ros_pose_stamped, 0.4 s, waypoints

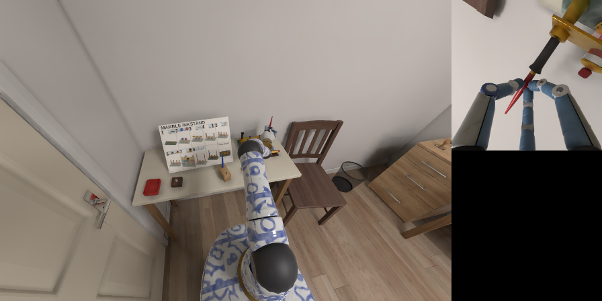R 777 -356 974, 87 -50 -1, 50 87 -1, 6, tips 0 -14 146, 8 7 145, -6 7 145. Base. Camera 20 132 1598, 69 -16 -70, -23 -97 0
pose: {position: {x: 0.7772, y: -0.3560, z: 0.9743}, orientation: {x: 0.182, y: 0.687, z: -0.184, w: 0.679}}
gripper: {position: 0.0064}
thumb: {thumb_x: 0.0000, thumb_y: -0.0141, thumb_z: 0.1464}
index: {index_x: 0.0084, index_y: 0.0069, index_z: 0.1446}
middle: {middle_x: -0.0057, middle_y: 0.0065, middle_z: 0.1447}
base: {forward: 0.0000, left: 0.0000, turn_left: 0.000}

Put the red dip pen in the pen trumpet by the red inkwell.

pose: {position: {x: 0.7777, y: -0.3551, z: 0.9726}, orientation: {x: 0.182, y: 0.687, z: -0.184, w: 0.679}}
gripper: {position: 0.0000}
thumb: {thumb_x: 0.0000, thumb_y: -0.0082, thumb_z: 0.1439}
index: {index_x: 0.0067, index_y: 0.0039, index_z: 0.1431}
middle: {middle_x: -0.0037, middle_y: 0.0020, middle_z: 0.1426}
